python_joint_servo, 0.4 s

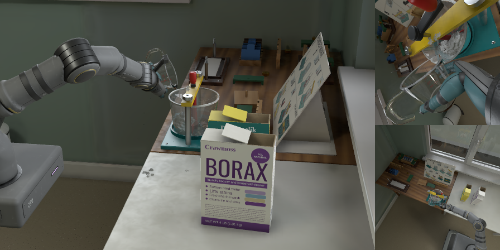R joints -15 59 52 85 27 8 71, 363 562 187, -24 97 7, 36 15 -92, 80, tips 11 -10 103, 18 84 105, 3 81 106. Torso joints 540. Base. Camera 744 -1123 821, -15 89 -42, 99 16 -1
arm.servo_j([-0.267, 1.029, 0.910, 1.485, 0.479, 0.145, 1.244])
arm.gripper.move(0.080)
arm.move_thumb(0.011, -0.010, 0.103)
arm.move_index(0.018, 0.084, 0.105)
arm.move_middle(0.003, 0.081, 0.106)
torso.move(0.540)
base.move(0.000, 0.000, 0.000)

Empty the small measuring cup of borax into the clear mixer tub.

arm.servo_j([-0.327, 0.966, 0.877, 1.616, 0.367, -0.158, 1.115])
arm.gripper.move(0.066)
arm.move_thumb(0.015, 0.034, 0.105)
arm.move_index(0.017, 0.056, 0.106)
arm.move_middle(0.004, 0.057, 0.102)
